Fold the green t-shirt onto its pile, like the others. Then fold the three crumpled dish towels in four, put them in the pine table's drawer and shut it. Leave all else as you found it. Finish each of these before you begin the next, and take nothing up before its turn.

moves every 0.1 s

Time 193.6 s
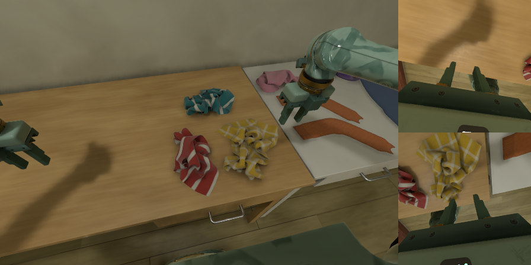C552 R568600336500600500598500520040e622546287 L397600302500600500598500520041e365532238 E488552

hold
L522502500500504500500
L543504500500508500500
L553506500500510500500
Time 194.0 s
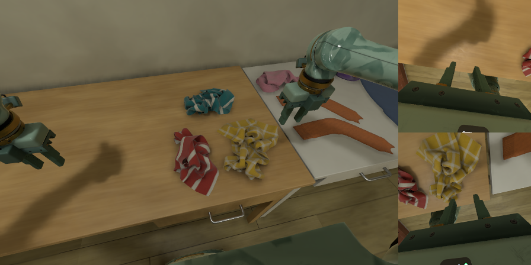C552 R568600337500600500598500520040e622546287 L408602302500600500599500513041e366531242 E488552

L554506500500510500500
L553507500500510500500
L552508500500510500500
L552509500500510499500
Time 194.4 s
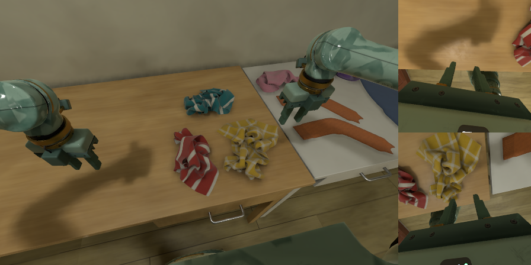C552 R568600337500600500598500520040e622546287 L431605302499600500600501498041e373531258 E488552

L552509500500510499500
L551510500501509499500
L551511500501509499500
L549511501500509500500
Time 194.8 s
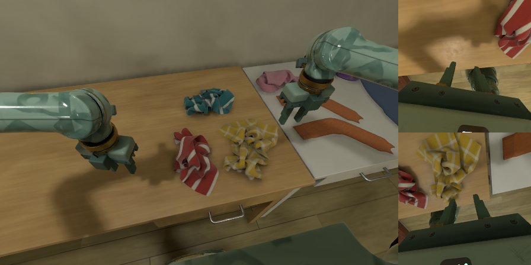C552 R568600337500600500598500520040e622546287 L452610301500600500599500484041e386532274 E488552

L547512501500508500500
L544512500501508499500
L541513500501508499500
L539513501500507499500
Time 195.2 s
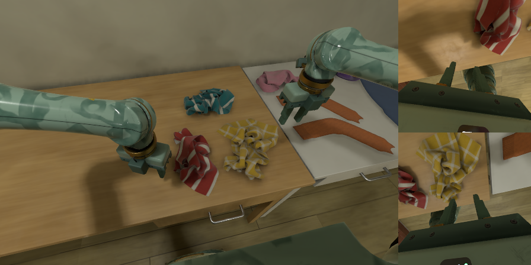C552 R568600337500600500598500520040e622546287 L471615301500600500596500473041e402536286 E488552

L537514501500506500500
L535514500500506500500
L533515500501506500497
L531516500501505499497
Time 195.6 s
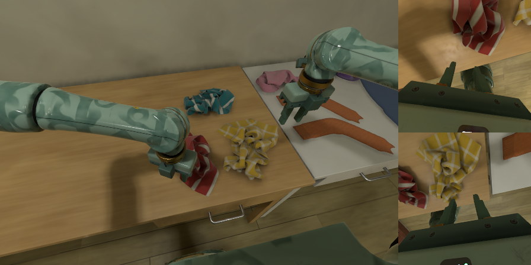C552 R568600336500600500598500520040e621546287 L486622301499600500593501464038e416542292 E488552

L529517501500505499500
L528518501500505499500
L527519500501504500500
L525520500501504500500
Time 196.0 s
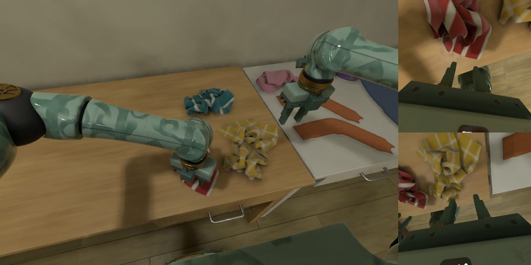C552 R568600336500600500598500520040e621546287 L498630301500600500591500458038e429548294 E488552

L524520500500504500500
L521521501500504499497
L518520500501503499500
L510512500
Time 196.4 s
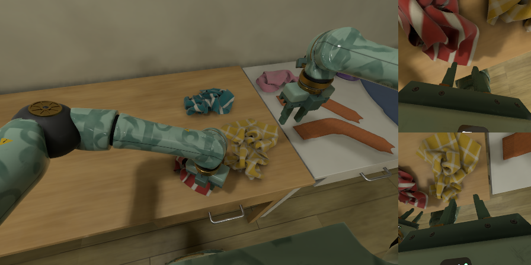C552 R568600336500600500598500520040e621546287 L506638301500600500589500454035e438556294 E488552

L503504500
L500500500500500500500
hold
hold
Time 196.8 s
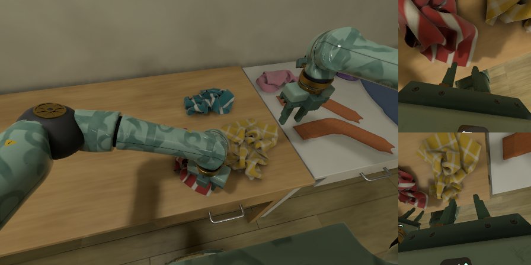C552 R568600336500600500598500520040e622546287 L507639302500600500589500454035e440557293 E488552

hold
L501509498501500501500
L503518496501501502500
L503519496501501502500
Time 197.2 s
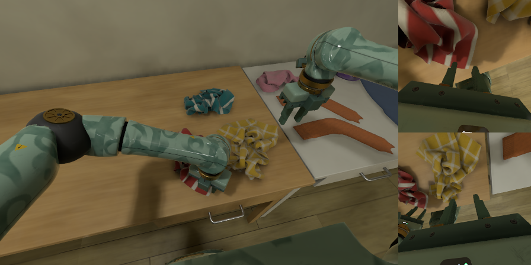C552 R568600336500600500598500520040e622546287 L508644301498600501588502453035e441559293 E488552

L502516497501501502500
L501512498501500501500
L500509499
L500507500
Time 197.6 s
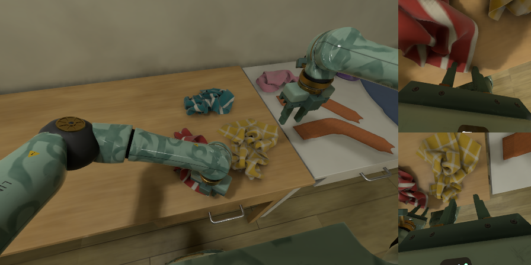C552 R568600337500600500598500520040e622546287 L508649300497600501588503453035e444563292 E488552

L500505500
hold
hold
hold
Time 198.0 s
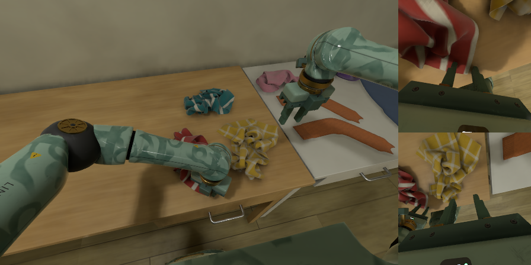C552 R568600337500600500598500520040e622546287 L508650300497600502588504453035e444564291 E488552

hold
L498500500500500500492
L496500501500500500483
L495500502
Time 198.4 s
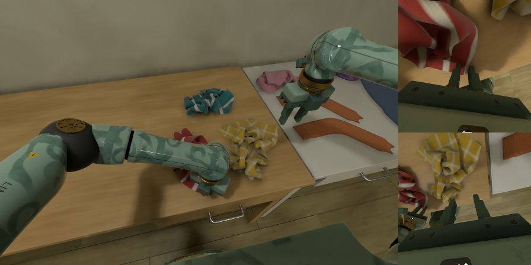C552 R568600337500600500598500520040e621546287 L507650301497600502588503453018e443564291 E488552

L496500502500500500491
L496500502
L495501502500500500495
L495500503
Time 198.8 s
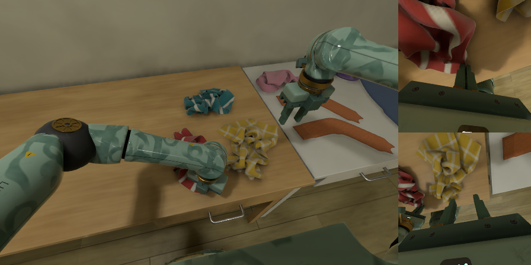C552 R568600337500600500598500520040e621546287 L506649301497600502588503453002e442564292 E488552

L495500502
L497501501
hold
hold
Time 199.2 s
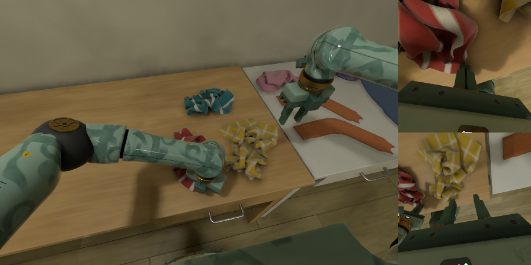C552 R568600337500600500598500520040e621546287 L505649302497600502588503453002e441564292 E488552

L498494500
L497488501
L497485501
L497485501
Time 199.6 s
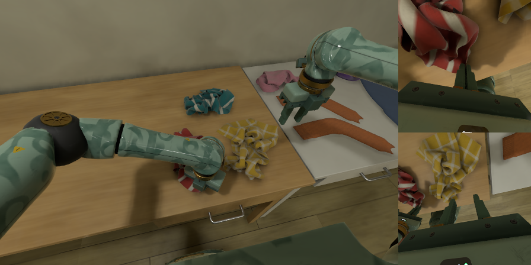C552 R568600336500600500598500520040e622546287 L503645302497600502588503453002e439561292 E488552

L497485500
L497485500
L497485501
L497486501
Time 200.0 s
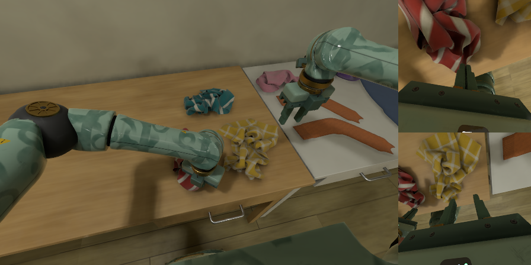C552 R568600337500600500598500520040e622546287 L502639303497600502588503453002e437556294 E488552

L498491500
hold
hold
hold
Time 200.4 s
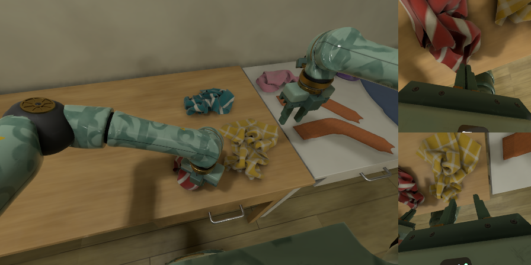C552 R568600336500600500598500520040e622546287 L502637303497600502588504453002e436555294 E488552

hold
R497497499500496500500 L493482504500502499500
R494495499500492500500 L485463509500505499500
R491494499500490500500 L481455511499506499500
